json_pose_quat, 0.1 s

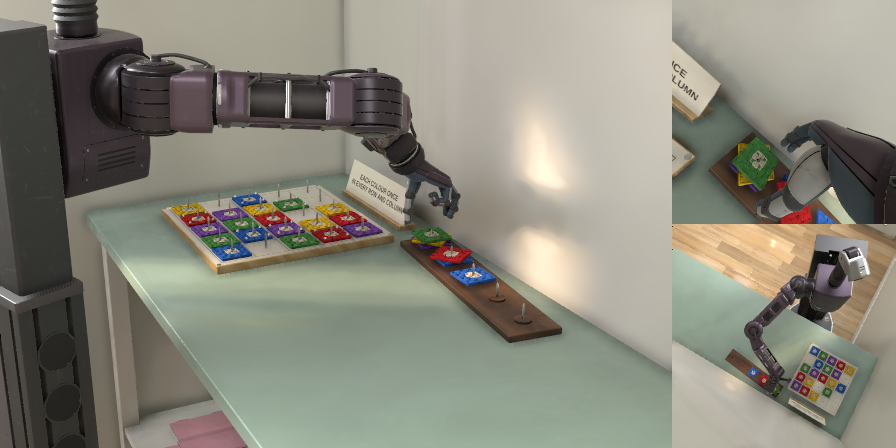R 606 -219 79, 0 1 -100, 94 -34 0, 69, tips 13 -2 104, 20 80 105, 6 80 105, -8 34 55, -18 33 50. Base. Camera -774 -1384 717, 66 67 -34, 71 -70 -1
{"arm": {"position": [0.606, -0.219, 0.079], "rotation": [0.001, -0.818, -0.575, -0.003], "gripper": 0.069, "thumb": [0.013, -0.002, 0.104], "index": [0.020, 0.080, 0.105], "middle": [0.006, 0.080, 0.105], "ring": [-0.008, 0.034, 0.055], "little": [-0.018, 0.033, 0.050]}, "base": [0.000, 0.000, 0.000]}

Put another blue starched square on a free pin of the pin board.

{"arm": {"position": [0.592, -0.271, 0.080], "rotation": [0.001, -0.819, -0.574, -0.002], "thumb": [0.013, -0.001, 0.104], "little": [-0.018, 0.033, 0.051]}}
